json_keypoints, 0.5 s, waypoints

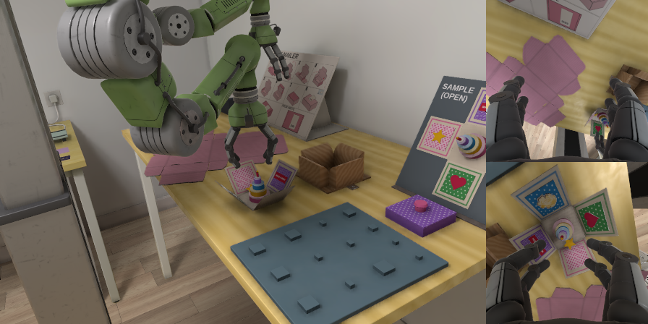R 359 2 107, 0 0 -100, -91 42 0, 62, tips 19 -40 147, 18 38 147, -18 37 147, -18 -38 147. L 575 272 249, 0 0 -100, 31 -95 0, 126, tips 18 74 147, 18 -74 147, -18 -74 147, -18 74 147. Base. Camera -49 -779 476, 40 83 -39, 87 -48 -10
{"right": {"points": [358.9, 1.9, 227.1, 396.5, -14.8, 107.1, 321.8, 19.6, 107.2], "thumb": [18.6, -40.0, 147.0], "index": [18.4, 38.3, 147.1], "middle": [-18.4, 37.2, 146.8], "ring": [-18.4, -37.5, 146.7]}, "left": {"points": [575.0, 272.3, 369.1, 597.7, 203.0, 249.0, 552.7, 342.0, 249.2], "thumb": [18.4, 74.0, 146.6], "index": [18.4, -74.1, 146.5], "middle": [-18.4, -74.1, 146.5], "ring": [-18.4, 74.1, 146.5]}, "base": [0.0, 0.0, 0.000]}

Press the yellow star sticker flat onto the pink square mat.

{"right": {"points": [361.2, 21.4, 224.7, 399.0, 21.4, 104.6, 322.3, 21.9, 104.9], "thumb": [18.6, -36.3, 146.6], "index": [18.4, 36.5, 146.4], "middle": [-18.4, 37.0, 146.7], "ring": [-18.4, -36.6, 147.0]}, "left": {"points": [575.2, 272.4, 369.1, 597.8, 203.1, 249.0, 552.8, 342.1, 249.2]}}
